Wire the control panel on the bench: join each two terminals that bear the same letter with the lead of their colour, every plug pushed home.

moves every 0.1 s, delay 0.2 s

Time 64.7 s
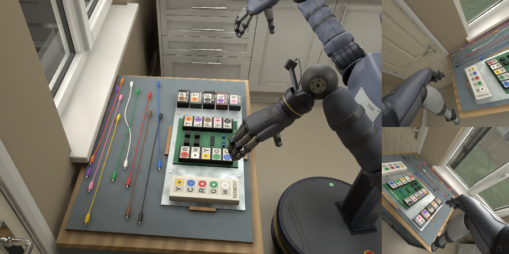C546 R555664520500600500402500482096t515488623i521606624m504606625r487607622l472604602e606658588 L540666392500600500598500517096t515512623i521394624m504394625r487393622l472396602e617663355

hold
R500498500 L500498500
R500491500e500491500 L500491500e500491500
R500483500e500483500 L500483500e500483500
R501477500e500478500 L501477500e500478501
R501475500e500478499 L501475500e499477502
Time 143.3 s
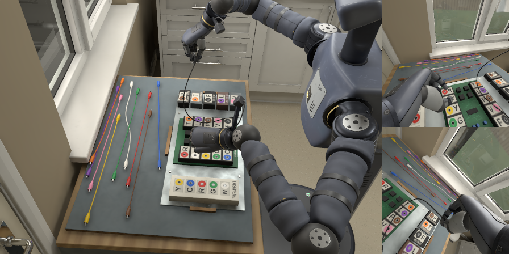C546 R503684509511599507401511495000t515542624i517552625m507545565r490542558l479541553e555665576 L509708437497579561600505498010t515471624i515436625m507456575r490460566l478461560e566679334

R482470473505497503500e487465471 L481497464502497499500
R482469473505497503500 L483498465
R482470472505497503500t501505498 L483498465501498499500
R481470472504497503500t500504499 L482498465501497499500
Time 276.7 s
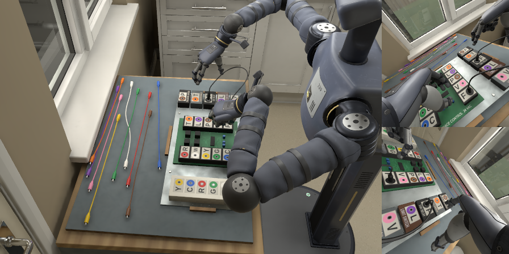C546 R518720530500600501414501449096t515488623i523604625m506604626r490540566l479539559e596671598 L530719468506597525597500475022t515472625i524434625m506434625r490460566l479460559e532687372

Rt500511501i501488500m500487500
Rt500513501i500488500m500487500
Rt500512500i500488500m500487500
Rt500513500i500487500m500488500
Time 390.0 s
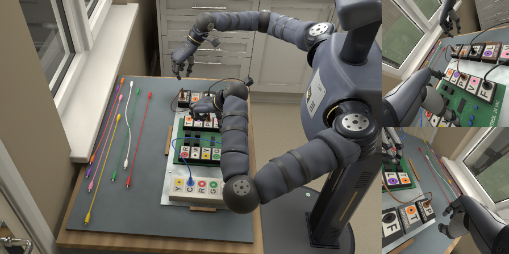C546 R492720532501600499414500449014t515527625i516568627m506543578r490540566l478539560e576692589 L515720467500600500578501437096t515512623i524394624m506394626r490460566l479461560e533688372

Ri505516497m501544516
Ri504506498m502526501
hold
hold
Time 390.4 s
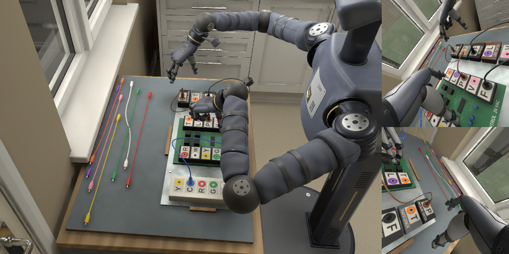C546 R492720532501600499414500449095t515490624i522604625m506597626r490540566l478539560e576692589 L515720467500600500578501437096t515512623i524394624m506394626r490460566l479461560e533688372

hold
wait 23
Rt500508502i501499500m500496501 Lt500492502i500503501m500503500
Rt500516501i501491499m500487500 Lt500484501i500512501m500512499
Ri500492499 Lt500485501m500511500
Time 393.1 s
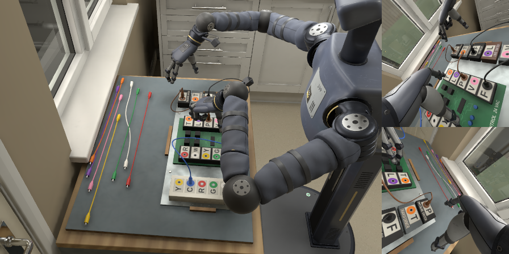C546 R492720532501600499414500449096t515488623i523601626m507606625r490540566l478539560e576692589 L515720467500600500578501437096t515512623i524394624m506394626r490460566l479461560e533688372

Rt500510500i500494499m500488500 Lt500490500i500511500m500512500
Rt500511499i500491499m500488500 Lt499489500i500511500m500512500
Rt500513500i500488500m500488500 Lt499488500i500511500m500512500
Rt500512500i500489500m500488500 Lt500488500i500510500m500512500
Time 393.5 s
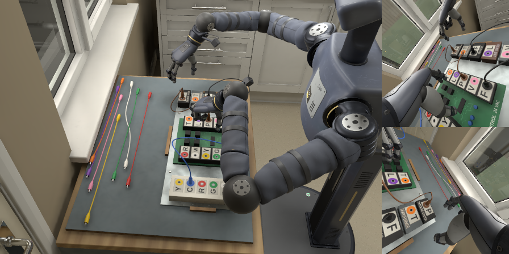C546 R492720532501600499414500449071t515505625i524591626m507591625r490540566l478539560e576692589 L515720467500600500578501437071t515495625i524409626m506408625r490460566l479461560e533688372

Rt500511500i500488500m500488500 Lt500490500i500511500m500512500
Rt500509500i500488500m500488500 Lt500491500i500512500m500512500
Rt500509500i500488500m500489500 Lt500491500i500513500m500512500
Rt500501500i500499500m500499500 Lt500499499i500502499m500501499
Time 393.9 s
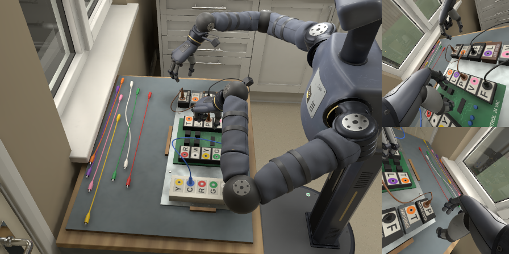C546 R492720532501600499414500449040t515520624i524575625m507574625r490540566l478539560e576692589 L515720467500600500578501437042t515481625i524424626m506424625r490460566l479461560e533688372

Rt500506499i500497499m500497499r500500498l501501498 Lt501493498i500504499m500504499r500500498l500499499
Rt500503500i500497500m500497500r500499500l501500500 Lt500499500i500501500m500501500r500500501l501500500
Rt500503500m500497500r500499500 Lt500497500i500504500m500503500r499500500
Ri500499500r500500501l500500501 Lt500494499i499504499m500503499r500500498l500500498
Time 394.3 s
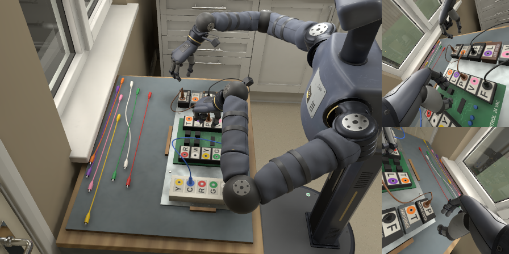C546 R492720532501600499414500449026t515527624i524568625m507568625r490540565l479539559e576692589 L515720467500600500578501437027t515473624i524432625m506432625r490460565l478461559e533688372

Rt500502500i500499500m500499500 Lt500499500i500502500m500502500r500500501l500500501
Rt499500500 Lt500499500m500500501r500500501l500500501
Lt500502501m500500501
Rt500499500 Lt500498500m500501500
R500500497 L500500502t500501500m500501500
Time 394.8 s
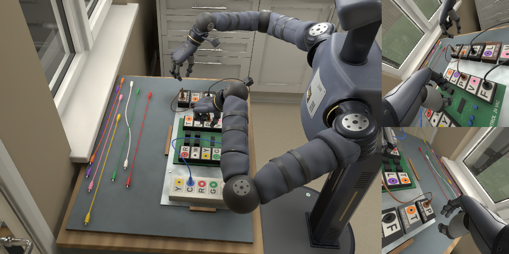C546 R492720532501600499414500449022t515529624i524565625m506565625r490540566l479539560e576692589 L515720467500600500578501437022t515471624i524435625m506434625r490460566l479461560e533688372

R499500494 L499501506t500501500
R498501491501500501500m500501500 L498501510
R497502488 L498502513
R496501486 L498502514
R496501486 L497502514
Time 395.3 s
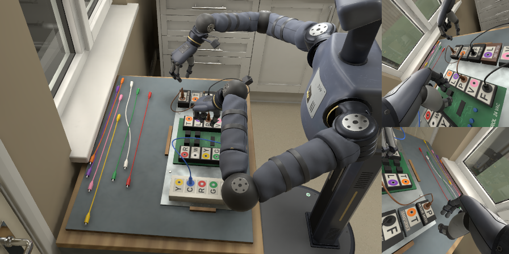C546 R492720530500600500414500449022t515528624i524565625m506565625r490540566l479539560e575692588 L515720470500600500578501437022t515471624i524435625m506435625r490460566l479461560e531689374

R497501486 L498501514500501499500
R497501487 L498501514
R499501486 L501501514500500500500
R501502486 L503502513
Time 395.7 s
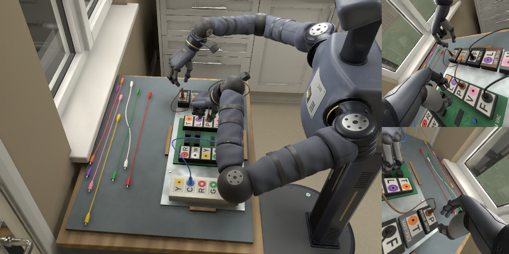C546 R490721524500600500414500449022t515528624i524565625m507566625r490540566l479539560e571694585 L513721476500600500577500437022t515471624i524435625m506435625r490460566l479461560e529689380

R503502486 L505502513
R504503487 L506503512e497499512
R504505491 L505505509
R503507494 L503506506
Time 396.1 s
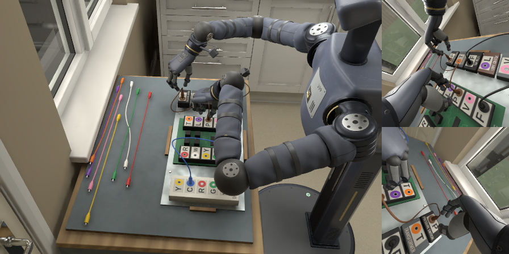C546 R491722518500600500414500449022t515528624i524565625m507566625r490540566l479539560e568695582 L514722482500600500577500437022t515471624i524435625m506435625r490460566l479461560e528690386

R501506497 L502506502
R500505498 L501505500
R500503499 L500503500
hold
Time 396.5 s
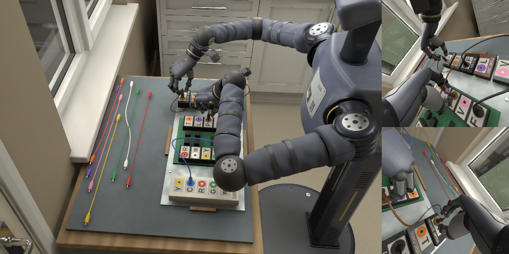C546 R492724515500600500414500449022t515528624i524565625m507566625r490540566l479539560e568697582 L516724485500600500577500437022t515471624i524435625m506435625r490460566l479461560e527691389

L500500500
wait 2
R501500499 L500500499
Rt500504500i500496500m500496500 L501500499t500497500i500504500m500504500
R501500499t500505500i500495500m500495500 Lt500496500m500505500
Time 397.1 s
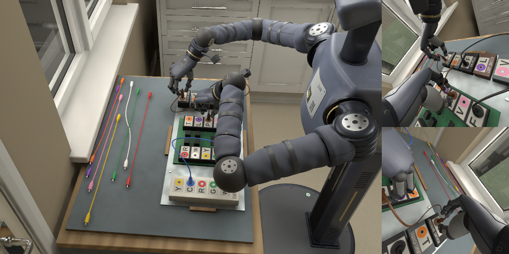C546 R492725515500600500414500449022t515528624i524565625m507566625r490540566l479539560e568697582 L516725485500600500577500437022t515471624i524435625m506435625r490460566l479461560e527691389

Ri500495500m500495500 Li500505500m500505500
Rt500504500i500495500m500495500 Lt500497500i500505500m500505500
Rt500504500i500495500m500495500 Lt500497500i500505500m500505500
Rt500504500i500494500m500495500 Lt500497500i500505500m500505500
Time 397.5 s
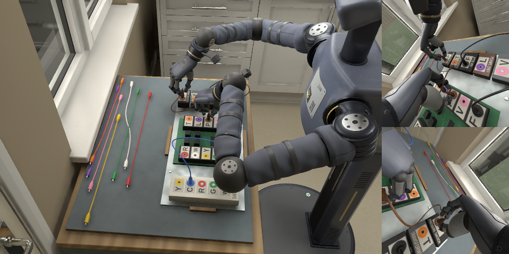C546 R492725514500600500414500449013t515533624i524560626m506561625r490540566l479539560e568697582 L516725484500600500577500437013t515468624i524440625m506440625r490460566l479461560e528691389

Rt500504500i500494500m500495500 Lt500497500i500505500m500505500
Rt500499500i500494500m500495500 Lt500496500i500505500m500505500
Ri500493499m500497500 Li500504500m500504500
Rt500506499i499496499m500498499 Lt500498499i500502499m500502499
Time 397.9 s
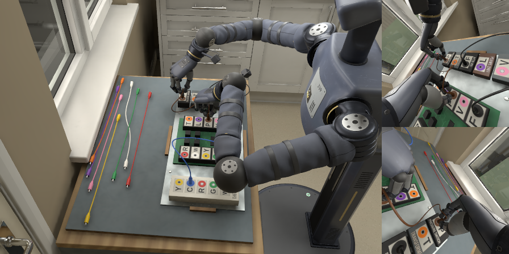C546 R492725514500600500414500449004t515536625i524554626m507555626r490540566l479539560e568697582 L516725484500600500577500437003t515465624i524446626m506446626r490460566l479461560e528691389

Rt501511497i498496498m499497498r500500498l500500498 Lt500494498i499504498m500504498r500500499l500500499
Rt501513497i498497498m499496498r500500497l501500497 Lt501489497i498506498m500505497r500500497l501500497
Ri499496498r500500497 Lt501488496i498506498m500506497
Rr500500497l501501497 Lr500500497l501499497
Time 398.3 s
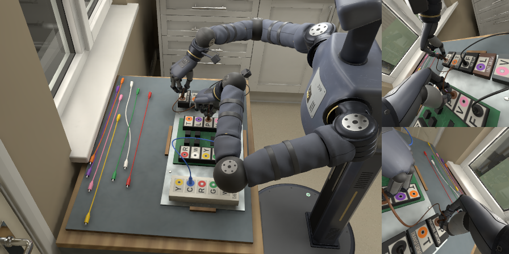C546 R492725514500600500414500449001t515536625i524550625m506553625r490540565l479539559e568697582 L516725484500600500577500437000t515463624i524449625m506449625r490460566l478461559e528691389

Rr500500497 Lt501490497r500500497l501500497
Rr500500497l500500498 Lt501495499i499504499m500500501l500500498
Rr500500497l500500498 Lr500500497l500500498
Rt501510497l500500498 Lt501494498i499505498m499500500l500500498
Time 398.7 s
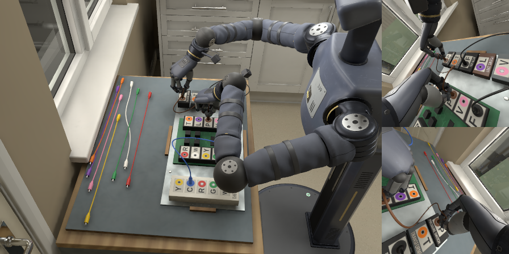C546 R492725514500600500414500449000t515538625i524550625m506554626r490540561l479540555e568697582 L516725484500600500577500437000t515460623i524449625m506453623r490460561l479461555e528691389

R500502501m500494497r500501497l500501498 L501501499m499501499r500499497l500499498
R500503502t501511497i499496499l500501498 L502503499
R501505502t501512496m500493497 L501505499
R501507501t501512496i498495498r500501499l500501499 L500506499r500499499l500499499
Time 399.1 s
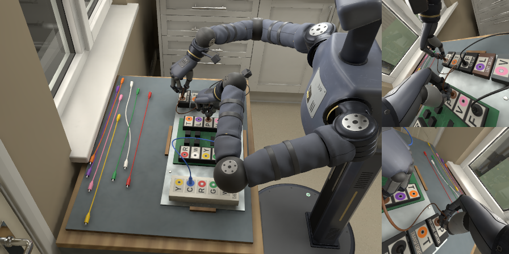C546 R492725515499600500414500449000t515538625i524550625m506554626r490541558l479540553e568697582 L517725484500600500577500437000t515459623i524451625m505453623r490460558l478460553e528691389

R500507501i498495498l500501499 Lt501494498i499503499m500501500
Rt501512496r499501499 L499505499t501493498i499504499m500502500r500499499l500499499
Lt501492498r500499499
hold
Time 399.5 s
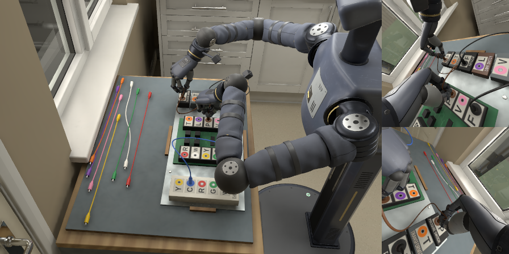C546 R492725515499600500414499449000t515539625i524549625m506554626r490542557l478542551e568697582 L517726484500600501577501437000t516458623i524451625m505454623r490459557l478459552e528692388

Lt500496499i499502499m501500500
Li499503499r500500501l501501501
Rt501515495i498494498m500491496r500501500 Lr500500502l501501502
R500508501t502521491i497491496m499488494 L499506501m500501500r500500503l501501503
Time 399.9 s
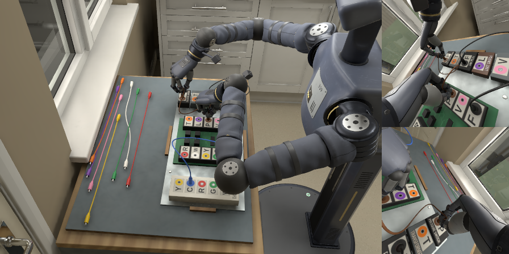C546 R492725515499600500414499449000t515539624i524549625m506554626r490542556l478542551e568697582 L517726484500600501577501437000t516459624i524451625m506454624r490458557l478458551e528692388

R500510500t502522491 L500507501t500495498r500501503
R501511501i497491496 L500509500i498503499
R501512501 L500511500l500500501
R500512501t503515494i498495498m500488494 Lr500500501
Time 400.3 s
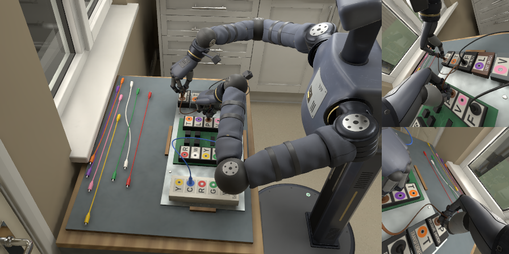C546 R492725515498600500414498449000t514541624i523547624m505555626r490543556l478542551e568697582 L517726484500600501577501437000t516459624i524452625m506454623r490459560l479460554e528692388

Rt502509497i499498499m501491496l501500501 L499510500499500499500
Rt502504499i500501500m501494497r500500502l501499502
Rr500499503l501499503
hold
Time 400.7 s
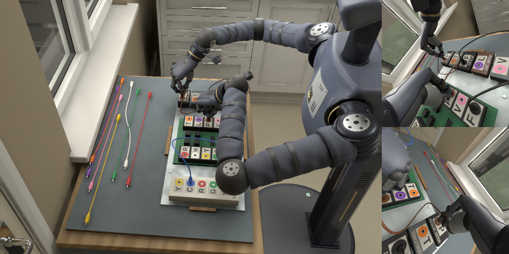C546 R492726515498600500414498449000t513543623i523546624m505555626r490543556l478542551e569697582 L517727484499600501577501437000t516460624i524452625m506455623r490459561l479460555e528693388

Rr500499503l500499502
R500511501
R501511502
R501511502
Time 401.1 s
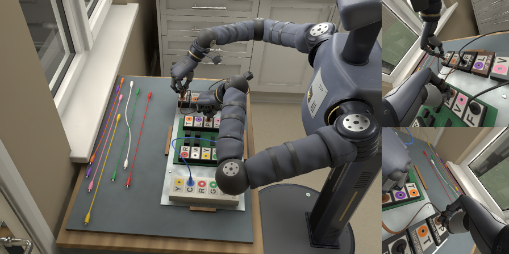C546 R492726515498600500414498449000t514543623i523546624m505555626r490541560l478540554e569698582 L517727484499600501577501437000t516460624i524452625m506455623r490459561l479460555e528693388

R501511503l501500501
R501512502
R501513502
hold
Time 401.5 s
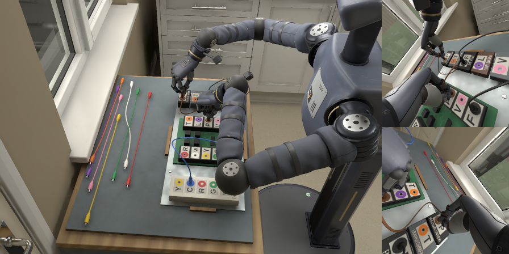C546 R493726516498600500414498449000t513542623i523546624m505556626r490541561l479540555e569697583 L517727484499600501577501437000t516460624i524452625m506455623r490459561l479460555e528693388

hold
hold
Ri500500501
hold
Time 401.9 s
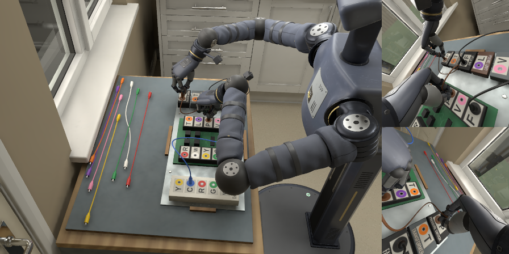C546 R493726516498600500414498449000t513542624i523546624m505556626r490541561l479540556e570697583 L517727484499600501577501437000t516460624i524452625m506455623r490459561l479460555e528693388

R500514500
R500515500
R500516500
hold
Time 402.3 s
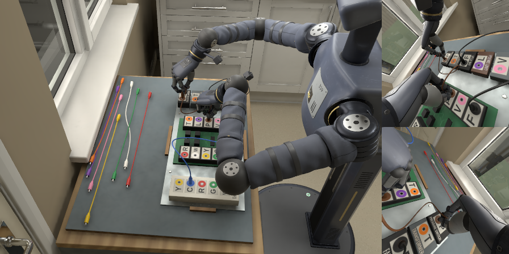C546 R493726516498600500414498449000t513541624i523544624m505555626r490541561l479540556e570698583 L517727484499600501577501437000t516460624i524452625m506455623r490459561l479460555e528693388

hold
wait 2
R500508500t503503499i500503501m500495498 L499506500t500496498i499501499m500497501r500500501l500501501
R500504500t503497500i502509502m501501499r500500502l500500502 L500503500t500502500i501492502m501490503r500500502l500501502
R500501500t502489501i502514502m501508500 L500501500t499510501i501489501m501483503l501501503
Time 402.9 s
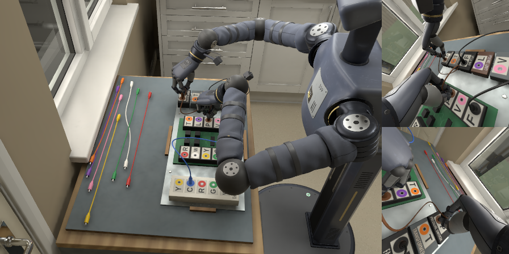C546 R493727516498600500414498449000t513542624i523545624m505555626r490541561l479540556e570698583 L517727484499600501577501437000t516460624i524452625m506455623r490459561l479460555e528693388

R500500500t502487501i502520503m501509500r500500502 L499500500t499512501i501485500m501481502r499500502
R499498499i501519501m501507499r500500502l500500502 L499499501i500484500m501481503r499500502l500500502
R498496499i500519501m501505499r500500502 L498497501i500486499m501483503r500500502
R497496501i499515500 L498496499i499494500m500491502l500500501
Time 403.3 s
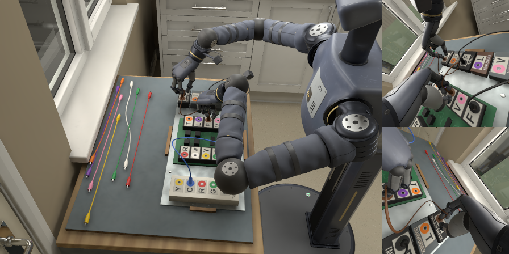C546 R494727516500600501414500449013t515531624i524554624m506564626r490541564l478540558e570698583 L518726484500600500577500437013t515469624i525440625m506443623r490459564l479461558e528692388

R498493504i499502500m500500501r500499501l501499501 L498494496i499501500m500501500r500501501
R498491509i500496501r500499501 L497491492i499504501
R497490514i500494500m500498500 L495490487m500504499
R496491519i500496500 L493492482m500502500
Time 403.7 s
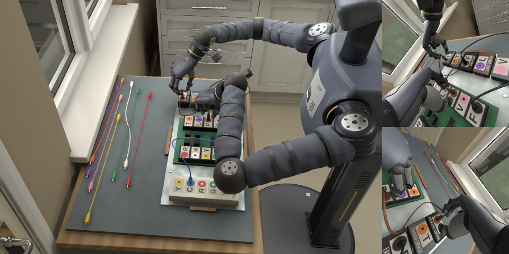C546 R493724517500600500414500449025t515528624i523570625m506567625r490541566l479539560e569697583 L517724483500600500577500437025t515472624i524432625m507432626r490460566l479461559e528691388

R497492523 L494493477
R501491526 L497491473e507492473
R504489527 L501490472e508490472
R505490523 L502491476
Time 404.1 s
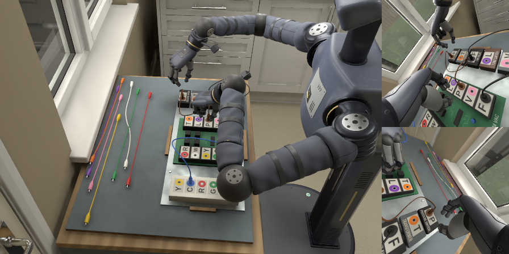C546 R491720526500600500414500449022t515528624i524565625m506565625r490540566l479539560e572694585 L514720474500600500577500437022t515472624i523435626m507434625r490460566l479461559e529689380

R503493516 L501493483
R501497508 L500497492
hold
R500500501 L500500500
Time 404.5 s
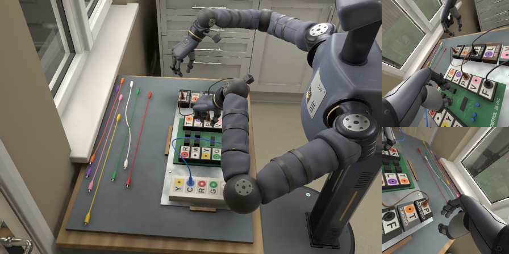C546 R493716534500600500414500449022t515528624i523565625m506565625r490540566l479539560e577691589 L515716465500600500577500437022t515472624i523435626m507435625r490460566l479461559e533686370

hold
hold
Lt500504501i500494501m499504498
Lt500516502i498481502m499515486
Lt500530501i497468500m499522466
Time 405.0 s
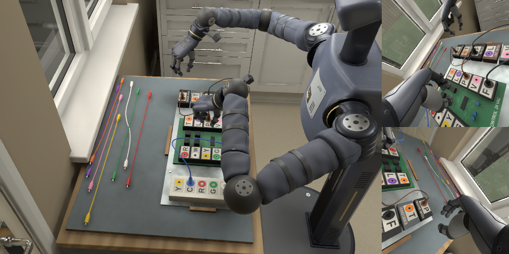C546 R493716535500600500414500449022t515528624i523565625m506565625r490540566l479539560e577691589 L515716465500600500577500437022t515472624i523435626m507435625r490460566l479461559e533686370

Lt500534498i495468497m500517460
Lt500524497i494480496m501506470
Lt500512497
Li497498499m500500495
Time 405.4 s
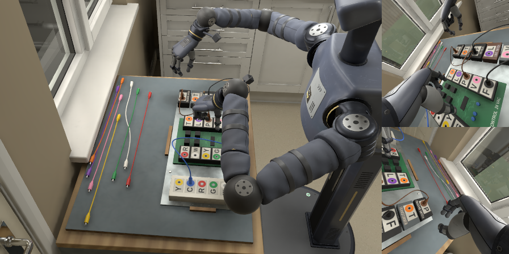C546 R493716535500600500414500449022t515528624i523565625m506565625r490540566l479539560e577691589 L515716465500600500577500437055t515500626i520403627m505457592r490460566l479461559e533686370

Lm500499496
Lm500499496
Rt500496501i500506502m499497498
Rt500484502i498519503m499485486
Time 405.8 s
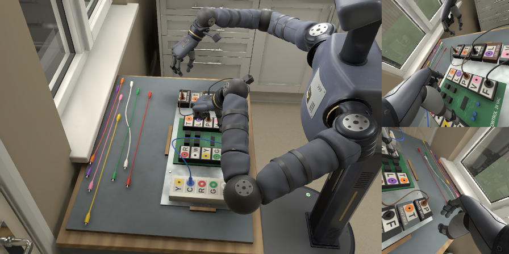C546 R493716535500600500414500449022t515528624i523565625m506565625r490540566l479539560e577691589 L515716465500600500577500437071t515512623i515395624m506457577r490460566l479461559e533686370

Rt500470501i495531500m499477467
Rt500466498i495532497m500483461
Rt500476496i494521495m501494470
Rt500488497
